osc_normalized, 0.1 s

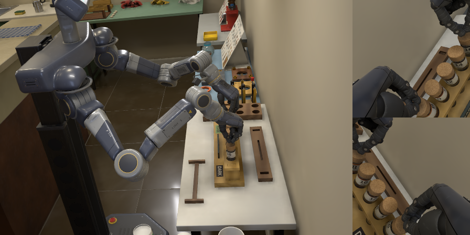R 589 -172 174, 0 0 -100, 91 41 1, 0, tips 15 41 124, 23 50 125, 7 50 125, -9 41 60, -21 40 54. L 592 12 174, 0 0 -100, -90 43 0, 0, tips 15 -41 124, 23 -50 125, 7 -50 125, -10 -41 60, -22 -40 55. Base. Camera 553 -1297 929, -11 86 -50, 99 7 -11

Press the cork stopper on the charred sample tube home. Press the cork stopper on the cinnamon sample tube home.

[-0.003, -0.002, -0.033, 0.000, 0.000, 0.000, 1.00, 0.000, 0.000, 0.000, 0.000, 0.000, 0.000, 0.000, 0.000, 0.000, 0.000, 0.000, 0.000, 0.000, 0.000, 0.000, 0.001, -0.002, -0.033, 0.000, 0.000, 0.000, 1.00, 0.000, 0.000, 0.000, 0.000, 0.000, 0.000, 0.000, 0.000, 0.000, 0.000, 0.000, 0.000, 0.000, 0.000, 0.000, 0.000, 0.000, 0.000]
